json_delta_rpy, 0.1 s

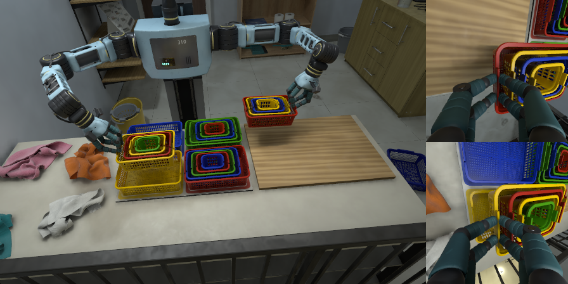R 525 -217 179, -1 43 -90, 1 90 43, 0, tips 19 -6 128, 19 8 131, -19 9 131, -19 -5 129. L 361 475 186, 0 -34 -94, 0 -94 34, 0, tips 19 7 130, 19 -6 130, -19 -7 130, -19 7 130. Base. Camera 1191 114 806, -72 2 -70, 7 100 -5

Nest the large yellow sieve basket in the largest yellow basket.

{"right": {"position": {"x": 1.2, "y": 0.3, "z": -0.6}}, "left": {"position": {"x": 0.0, "y": 0.3, "z": -0.1}}}
